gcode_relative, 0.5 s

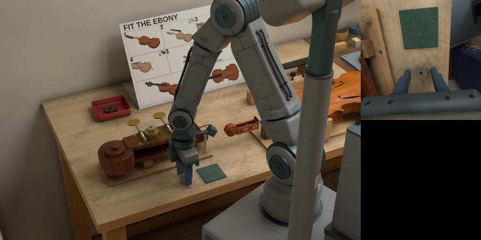R 395 68 21, 1 -1 -100, -95 31 -2, 44. Base. Camera -615 969 1173, 61 -54 -57, -68 -74 -3

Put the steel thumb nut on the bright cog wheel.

G91 G1 X0.1 Y0.4 Z-7.4
